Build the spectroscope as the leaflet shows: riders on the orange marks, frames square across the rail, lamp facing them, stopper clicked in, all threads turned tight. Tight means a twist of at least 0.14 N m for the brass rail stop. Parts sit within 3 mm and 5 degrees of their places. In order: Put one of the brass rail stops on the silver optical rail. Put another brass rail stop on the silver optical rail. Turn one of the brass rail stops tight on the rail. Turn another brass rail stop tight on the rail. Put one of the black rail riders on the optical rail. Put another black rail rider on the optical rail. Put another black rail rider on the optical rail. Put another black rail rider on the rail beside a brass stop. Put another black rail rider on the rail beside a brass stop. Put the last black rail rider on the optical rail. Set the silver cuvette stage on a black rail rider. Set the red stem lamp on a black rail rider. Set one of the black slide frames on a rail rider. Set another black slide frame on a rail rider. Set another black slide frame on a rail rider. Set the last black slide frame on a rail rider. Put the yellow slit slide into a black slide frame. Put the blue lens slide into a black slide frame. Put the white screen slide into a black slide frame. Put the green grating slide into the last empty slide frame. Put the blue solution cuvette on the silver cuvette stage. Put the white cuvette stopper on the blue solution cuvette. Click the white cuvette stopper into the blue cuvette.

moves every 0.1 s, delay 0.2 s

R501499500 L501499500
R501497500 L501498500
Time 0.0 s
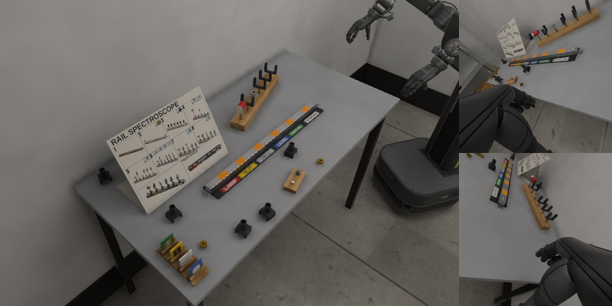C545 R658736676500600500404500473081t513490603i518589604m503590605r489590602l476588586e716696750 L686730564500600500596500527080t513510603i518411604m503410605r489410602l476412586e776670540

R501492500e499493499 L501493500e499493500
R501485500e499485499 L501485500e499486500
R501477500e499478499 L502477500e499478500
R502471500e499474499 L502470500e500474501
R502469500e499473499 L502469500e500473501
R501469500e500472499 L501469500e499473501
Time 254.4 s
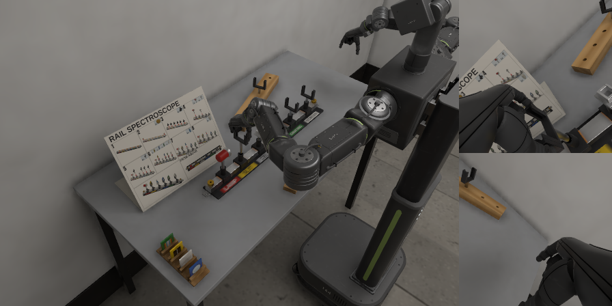C545 R637729641500600500426501568051t513496605i512583606m506536562r492534555l482532550e726689605 L511737507500600500573500432038t513495605i513425606m505462553r492464547l482465543e548686418

L502506499
L501506499
L501506499
L500506499
L501506499
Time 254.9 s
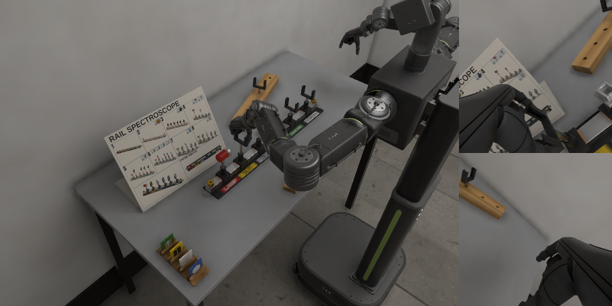C545 R637729641500600500426501568051t513496605i512583606m506536562r492534555l482532550e726689605 L511740507499600501574501432038t513495605i513425606m505462553r492464547l482465543e548687418

L501506499
L501506499
L501506500
L501506500
L501506500
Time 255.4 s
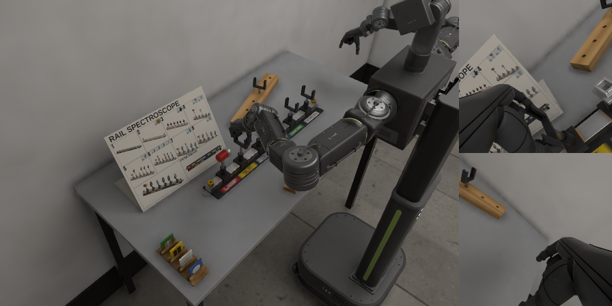C545 R637729641500600500426501568051t513496605i512583606m506536562r492534555l482532550e726689605 L511743506499600501574501432038t513495605i513425606m505462553r492464547l482465543e548687418

L500506499
L500506499
L501506499
L501506499
L501505499
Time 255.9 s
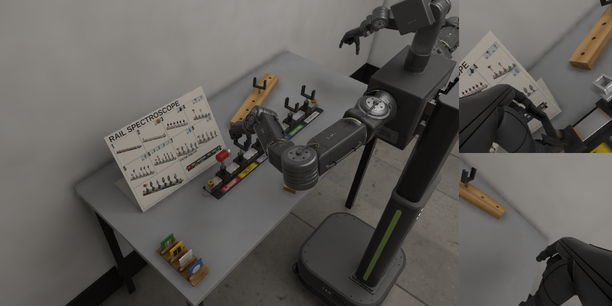C545 R637729641500600500426501568051t513496605i512583606m506536562r492534555l482532550e726689605 L511746507500600501574501432038t513495605i513425606m505462553r492464547l482465543e547687418

L501504499
hold
L501500499
Lt502485499
hold
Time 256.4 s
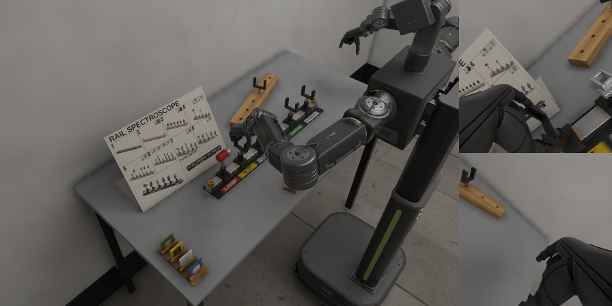C545 R637729641500600500426501568051t513496605i512583606m506536562r492534555l482532550e726689605 L511748507499600501574501432038t513495605i513425606m505462553r492464547l482465543e547687419

hold
Lt501493500i500508500
Lt499500500i500500501
Lt499501500i500499500
L500499499t499502500i500499500
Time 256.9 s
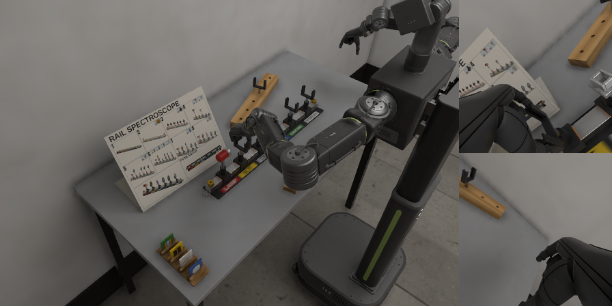C545 R637729641500600500426501568051t513496605i512583606m506536562r492534555l482532550e726689605 L511748507499600501574501432039t514495605i513424606m505462553r492464547l482465543e547687419

L500491499t500502500i500499500
L500481499t500503500i500498500
L500472498t500507500i500494500m500501503r500500501l500501503
L499467495m500501506r500501505
L494465486m500501506l501501505
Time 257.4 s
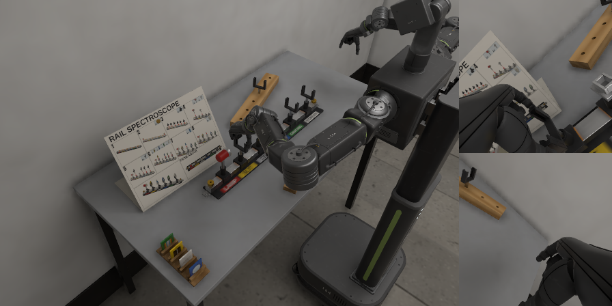C545 R637729641500600500426501568051t513496605i512583606m506536562r492534555l482532550e726689605 L511743506499600501574501432046t513500605i513420606m505463554r492464547l482465543e548687418

L489466478m500500505r500501503l500500503
L487472475499499500500m500500504r500500502l500500502
L488479477r500500502l500500501
L493487486l500500501
L497494493r500500502l500500501
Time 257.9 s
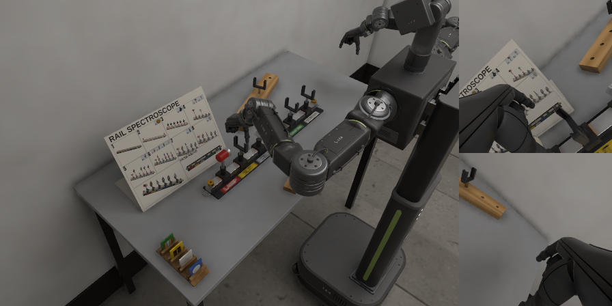C545 R637729641500600500426501568051t513496605i512583606m506536562r492534555l482532550e726689605 L507730499499600500574501433051t513504605i513417606m505464562r492466553l482466548e553687413

hold
L500499499r500501502l501501502
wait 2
B501502505
B506507518
R500499499 B511513537
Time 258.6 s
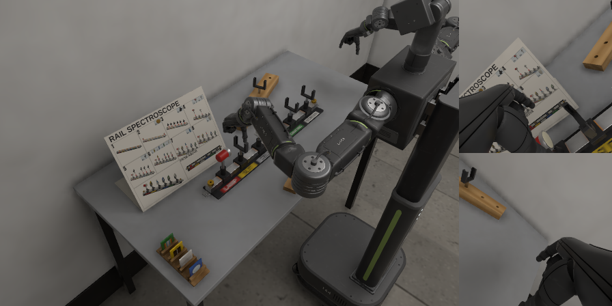C545 R636729641500600500426501568051t513496605i512583606m506536562r492534555l482532550e726689605 L506729497499600500574500433051t513504605i513417606m505463562r492467556l482467550e553687412

B516519552
B518523560
B518523560
B516520553
B511514538
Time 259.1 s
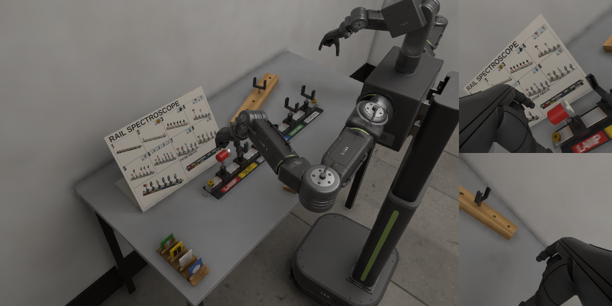C545 R602729635501600500416501555051t513496605i512583606m506536562r492534555l482532550e693688614 L496729472500600500584500446051t513504605i513417606m505463562r492467556l482467550e558687393

B505507518
hold
hold
hold
hold
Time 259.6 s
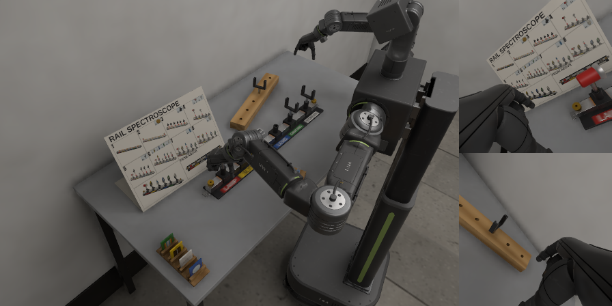C545 R585728628500600500412500547051t513496605i512583606m506536562r492534555l482532550e681689615 L494728456499600500589500454051t513504605i513417606m505463562r492467556l482467550e561687386

hold
hold
hold
hold
hold
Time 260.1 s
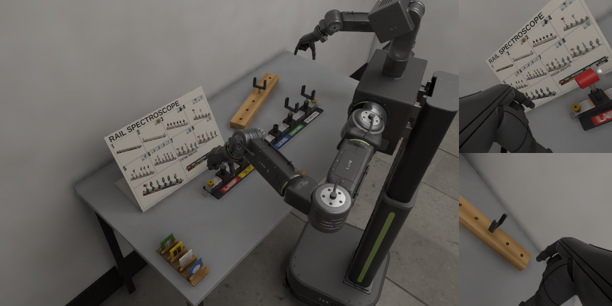C545 R584728628501600500412501547051t513496605i512583606m506536562r492534555l482532550e680689616 L493729456500600500589500454051t513504605i513417606m505463562r492467556l482467550e561687386

hold
hold
hold
R486505496
R470511493500499500500
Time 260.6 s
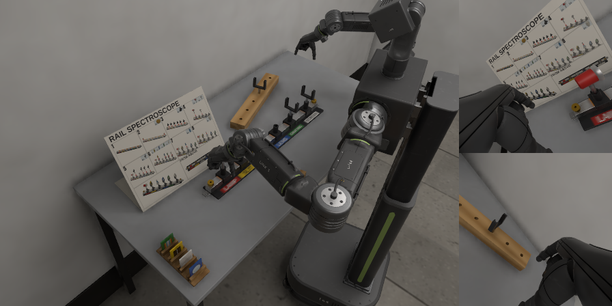C545 R584729628501600500412501547051t513496605i512583606m506536562r492534555l482532550e680689616 L493729456500600500589500454051t513504605i513417606m505463562r492467556l482467550e561687386

R452518489
R441522487500498500500
R435525485500498501500
R433525484
R433526483501498502500e423487504
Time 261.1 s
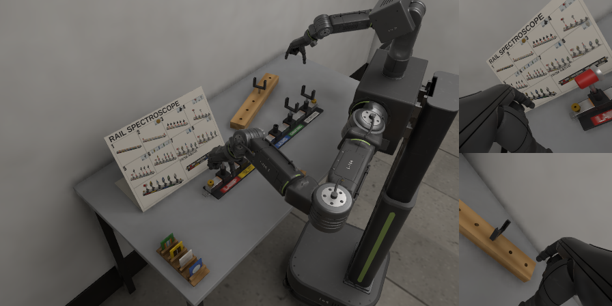C545 R565736625501600499411502546051t513495605i512583606m506536562r492534555l482532550e660679622 L493729456500600500589500454051t513504605i513417606m505463562r492467556l482467550e561687386

R434525483e424493498
R441522485501498501500e430497493
R451518487500498501500
R469511492
R485505496
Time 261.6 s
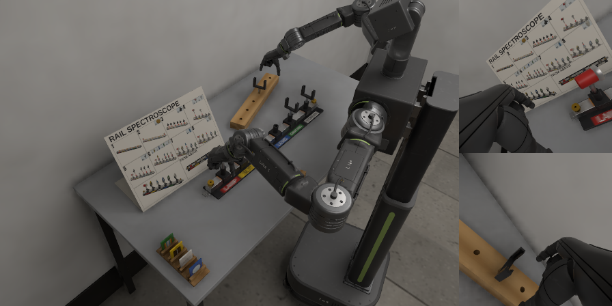C545 R541745619501600500410501544051t513495605i512583606m506536562r492534555l482532550e630676622 L493729456500600500589500454051t513504605i513417606m505463562r492467556l482467550e561687386

hold
hold
hold
hold
hold
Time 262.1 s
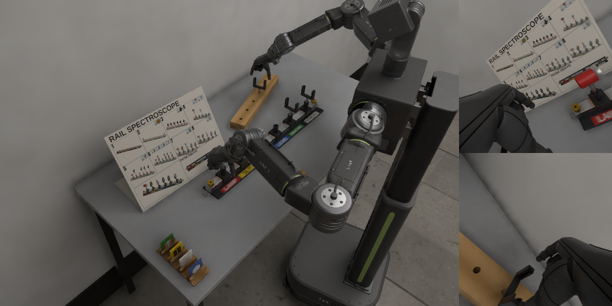C545 R535748617500600500410500543051t513495605i512583606m506536562r492534555l482532550e626677621 L493729456499600500589500454051t513504605i513417606m505463562r492467556l482467550e561687386

hold
R502500501
R502500502
hold
hold
R501499500
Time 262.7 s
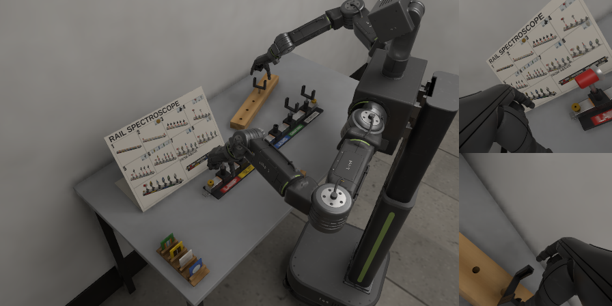C545 R535748618500600500410500543051t513495605i512583606m506536562r492534555l482532550e626677621 L493729456500600500589500454051t513504605i513417606m505463562r492467556l482467550e561687386

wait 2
R501507499e495500499 Le499494501
R501515498
R501522498
R501523499
R501516500
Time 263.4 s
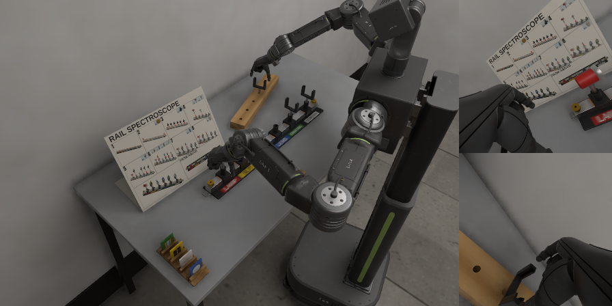C545 R535752617500600500410500543051t513495605i512583606m506536562r492534555l482532550e625678621 L493729456500600500589500454051t513504605i513417606m505463562r492467556l482467550e561686386

R501508500
hold
hold
hold
Rt500504500i500496500
hold
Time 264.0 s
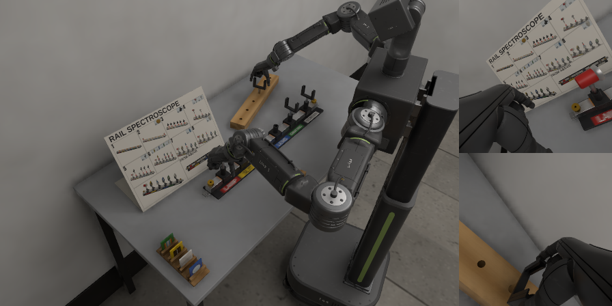C545 R535756617500600500410500543045t513500605i512578606m506536562r492534555l482532550e624680620 L493729456500600500589500454051t513504605i513417606m505463562r492467556l482467550e561686386

Rt500504500i500496500
Rt500504500i500497500
Rt500504500i500496500
Rt500504500
Rt500504500i500497500
Rt501500500i501500500
Rt500505500i500494500m500500499r500500499
Rt500511500i500488500m500500497r500500498l500500498
Rt500515500i501485500r500500497l501500498
Ri501486500m500500497
R501498500t500516499i501485499m500500497r500500498l501501498
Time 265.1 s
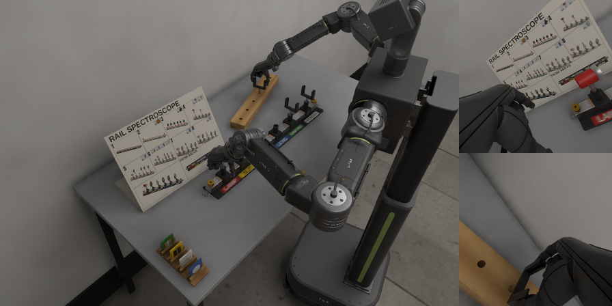C545 R535756617500600500410500543039t513504605i512574606m506536560r492534553l482532548e624680620 L493729456500600500589500454051t513504605i513417606m505463562r492467556l482467550e561686386

R501496500r500500498
R501490500t501516499m500500497r500500498l500500498
R502480500
R502471499m500500497r500500498l500500498
R502463496500501500500
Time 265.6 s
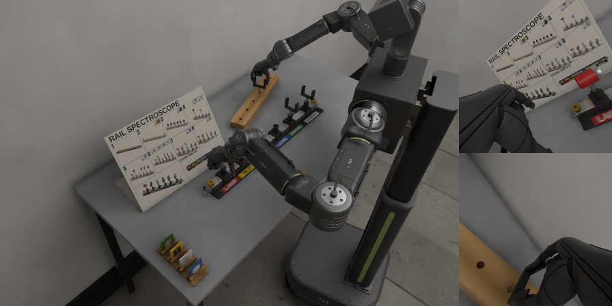C545 R535752617500600500410500543038t513504605i512574605m506537555r492533551l483533546e625679621 L493729456500600500589500454051t513504605i513417606m505463562r492467556l482467550e561686386

R504464485500502500500e504482499
R507470468500504500500m500501499r500501498l500501499e500483498
R510479451500506500500e493486496
R512485439500508500500e487490495
R513488433500508500500e479491492
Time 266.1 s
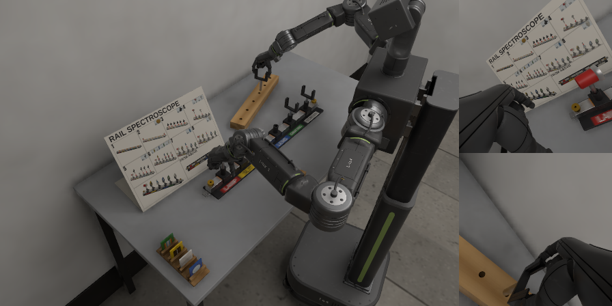C545 R537740609500600500412500547038t513505605i512574605m506537553r492534548l482534544e626672620 L493729456500600500589500454051t513504605i513417606m505463562r492467556l482467550e561686386

R514489430500508500500e471490488
R514490429500508500500r499501499l500501499e465487484
R514490428499509500500e457476475
R514490428499509500500e451465465
R515490429500509499500e449455454
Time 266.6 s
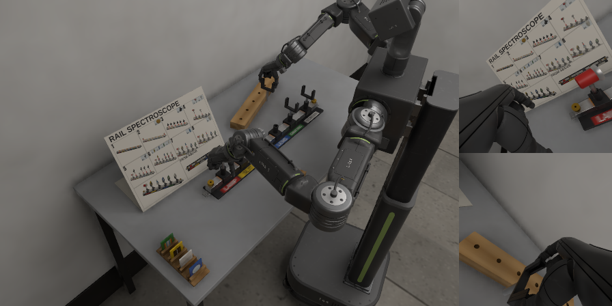C545 R542736580499600500418499557038t513505605i512574605m506537553r491535547l482535543e615667615 L493729456500600500589500454051t513504605i513417606m505463562r492467556l482467550e561686386

R515491432500508499500e451451444
R514493436500508499500e456451435
R512500449500506500500e465460438
R508512467500504500500e472479453
R505517484e481496473
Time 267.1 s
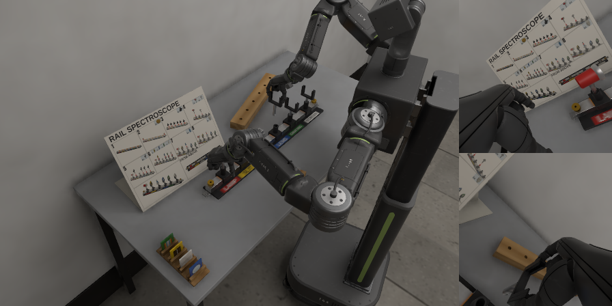C545 R547733552499600501425499567038t513504605i512574605m506537553r491535547l482535543e596648592 L493729456500600500589500454051t513504605i513417606m505463562r492467556l482467550e561686386

R503513495499501499500
R502506499
hold
hold
hold
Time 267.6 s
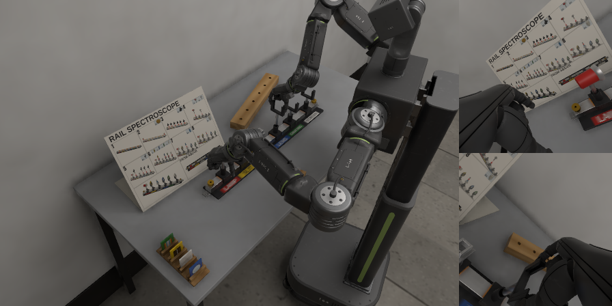C545 R548737548500600500427500568038t513505605i512574605m506537553r491535547l482535543e591647586 L493729456500600500589500454051t513504605i513417606m505463562r492467556l482467550e561686386

hold
R501501500
R500503500
R500505500
R500506500
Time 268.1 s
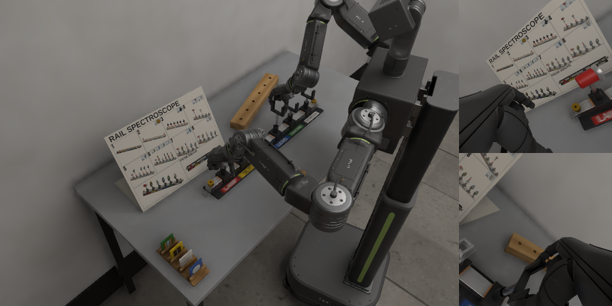C545 R548738547500600500427500568038t513505605i512574605m506537553r491535547l482535543e590647586 L493729456500600500589500454051t513504605i513417606m505463562r492467556l482467550e561686386

R501506500
R502506501
R502506501
R502506501
R501506500
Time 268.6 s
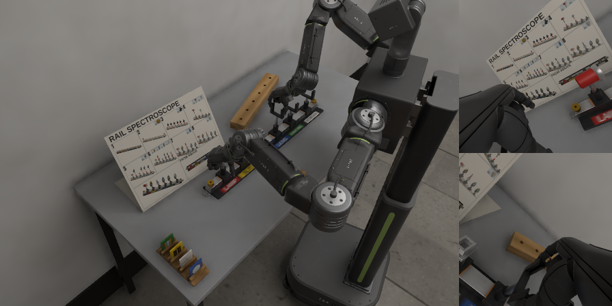C545 R548741547500600500427500568038t513505605i512574605m506537553r491535547l482535543e589649585 L493729456500600500589500454051t513504605i513417606m505463562r492467556l482467550e561686386

R501506500
R501506500
R502506500
R502506500
R502506501
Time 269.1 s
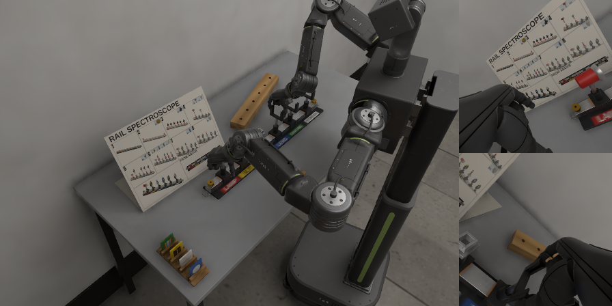C545 R548744547500600500427500568038t513505605i512574605m506537553r491535547l482535543e588651585 L493729456500600500589500454051t513504605i513417606m505463562r492467556l482467550e561686386

R501506501
R501506501
R501506500
R502506500
hold
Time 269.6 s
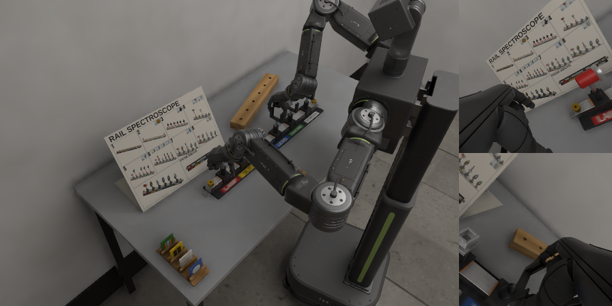C545 R548746547500600500427500568038t513504605i512574605m506537553r491535547l482535543e586654585 L493729456500600500589500454051t513504605i513417606m505463562r492467556l482467550e561686386

hold
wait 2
Lm500500501
Lt500502500i502498500m500499510
Lt500504499i504496499m499488529
Lt500505499i506495499m499469539
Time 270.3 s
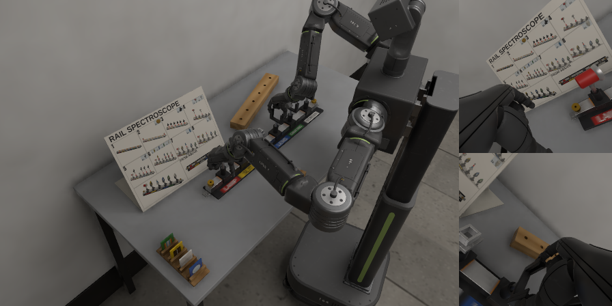C545 R548748547500600500427500568038t513505605i512574605m506537553r491535547l482535543e586655585 L493729456500600500589500454052t513505605i513416605m505464565r492467556l482467550e561686386

Lt500504499i505496499m500452531
Lt500503499m501462514
Lm501477502
Lm501490499
hold
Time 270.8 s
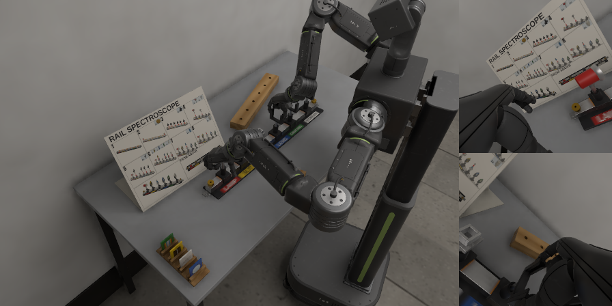C545 R548748547500600500427500568038t513505605i512574605m506537553r491535547l482535543e586655585 L493729456500600500589500454080t513510603i520411604m505416606r492467556l482467550e561686386

R501500500t500510500i501490500r500501500 L499501497t500491501i500504501m500505500
R501500500499499500500t500502500i500498500r500501500 L492506487500502500500t500486501i500509501m500512500
Rt500499500i500501500r500499500 L484512475500504500500t500484501i500512501m500512500
Rt500499500i500501500r500499500 L476518463500506500500t500487500i500512500m500512500
R501496500t500498500i500502500e501495497 L470522456500507500500t500486500i500511500m500512500
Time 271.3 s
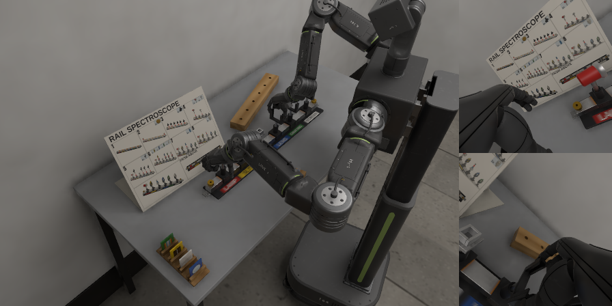C545 R548748547500600499426501567040t513503604i512575605m506537553r491536547l482535543e586655585 L491731453500600500588500452064t513498604i519420606m505422605r492467556l482467550e562686385

R501486500t500498500i500502500 L467525451500507501500t500486500i500511500m500512500
R502475503t500493500i500507500m500499502r500500501l500500501 L466526450500507501500t500487500i500511500m500512500
R506467509t500494500m500500505r500500503l501498502 L466526449500507501500t500490500i500511500m500512500
R511466521500499500500m500499506r500499503l500498504 L466525450499508501500t500498500i500512500m500505500
R519474539500497500500m500500505r500499506l500499503e542480532 L466525450499508501500t500498500i500506500m500505500
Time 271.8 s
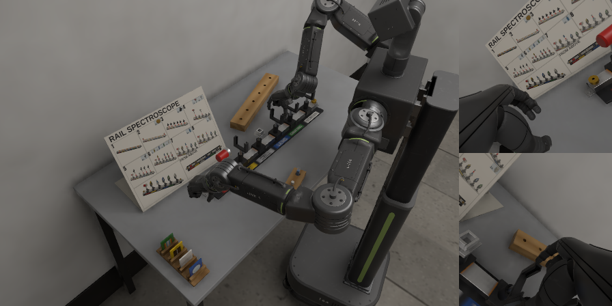C545 R548741548500600499426501567050t512497605i512582605m506537555r492535548l482534544e590649586 L477742432501600501582500443027t513479604i519437606m505440605r492467556l482467550e561686386

R526484555500495500500m500500504e554487543 L466525451499507501500t500501500i500501500m500501500
R531491565500494500500m500500503l500501503e567501554 L467525452500507501500t500495499i500501499m500504499r500500499l500500499
R533493568500494500500r500500502e578519560 L470525457499506501500t500498500i500503500m500502500
R533494568500494500500l500500501e590539561 L478524469t500497499i500504499m500502499
R533494569501494500500r500500501l500500501e599555554 L487522482499503501500t500502500i501500500m500500501
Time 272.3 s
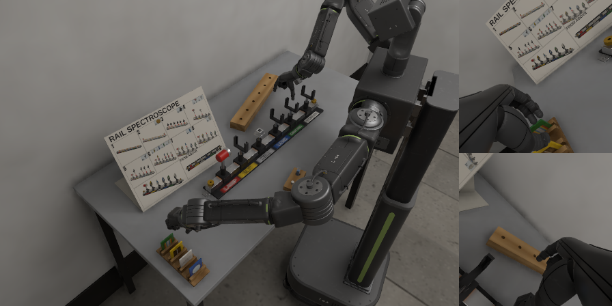C545 R558733570500600499422501562052t513496605i512583605m506536562r492534554l482534548e614646606 L462753411501600501575500434017t513475604i520444605m505446605r492467555l482467550e548687394

R534495569501494500500e603567540 L495514492t500499500i500501500m500501500
R534495570501494500500e602571523 Lt500494499i500503500m500503499r500499499l500500499
R534495570501495500500l501499501e595568507 Lt500501500i500499500m500500499r500500499
R535495571501495500500 Lt500501500i500499500m500499500r500500501l500500501
R535494571501495500500 Lt500503501m500498501
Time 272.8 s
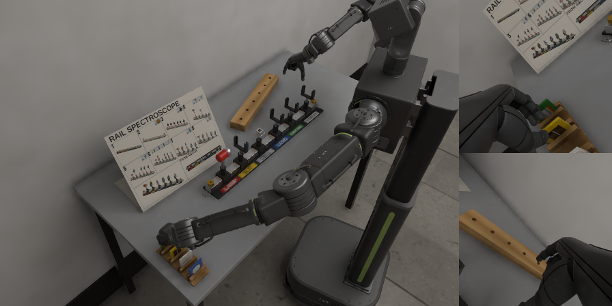C545 R571731599500600499416501554052t513496605i512583605m506536562r492534555l482533550e657673622 L459759406500600500573500432012t513472604i520448605m505448604r492466554l482467549e542690399

R533494568501494500500
R530494562501494500500
R525496551501495500500 L501500500
R516497532
hold
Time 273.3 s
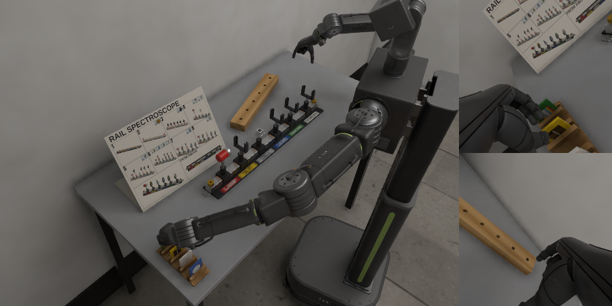C545 R584729626500600499412500548052t513496605i512583605m506536562r492534555l482533550e680687616 L458759407500600500573500432017t513475604i520446605m505446605r492466556l482467550e542690400

R502499504
hold
L501499500
hold
hold
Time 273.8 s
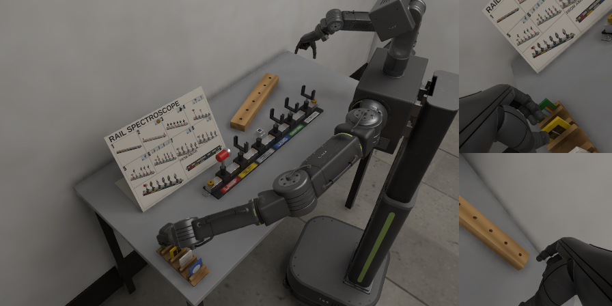C545 R585728630500600500412500547052t513496605i512583605m506536562r492534555l482533550e681688615 L458759407500600500573500432017t513475604i520446605m505446605r492466556l482467550e542690400

hold
L502499501
hold
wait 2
L500506501
L500513502500501501500
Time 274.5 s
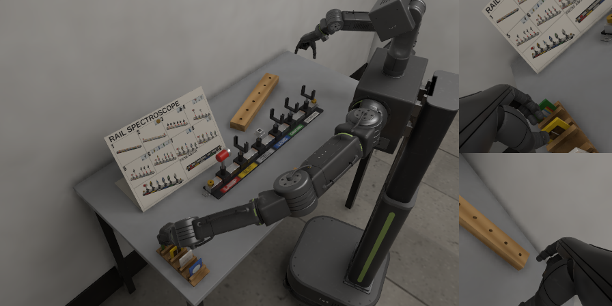C545 R585728630500600500412500547052t513496605i512583605m506536562r492534555l482533550e681688615 L459759407500600500573500432017t513475604i520446605m505446605r492466556l482467550e543690399

L500519502
L500519501
L501513500
hold
hold
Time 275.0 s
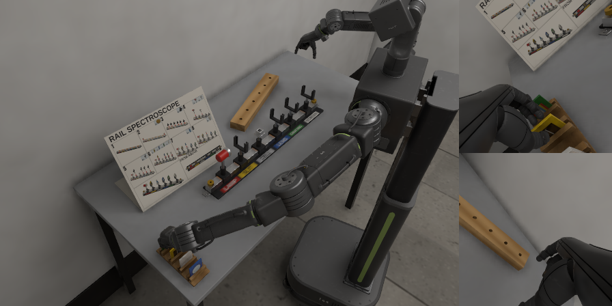C545 R585728630500600500412500547052t513496605i512583605m506536562r492534555l482533550e681688615 L458766407500600500573500431017t513475604i520446605m505446605r492466556l482467550e540693402

hold
Lt500497500i500502500m500503500
Lt500495500i500504500m500505500
Lt500495500i500504500m500505500
Lt500495500i500505500m500505500
Lt500496500i500505500m500505500
